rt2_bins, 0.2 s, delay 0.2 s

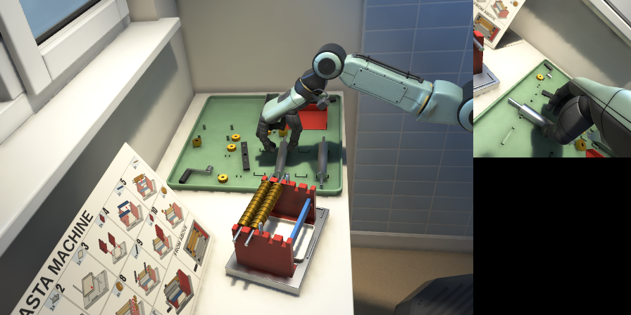R 533 347 65, 0 -1 -100, 71 70 0, 29, tips 20 32 148, 31 80 150, 8 80 150, -13 48 80. Base. Camera -211 913 720, 70 -40 -59, -56 -82 -11

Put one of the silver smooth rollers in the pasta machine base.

0 128 128 117 128 128 128 205 128 132 128 128 124 128 128 124 128 128 128 128 128 128 128
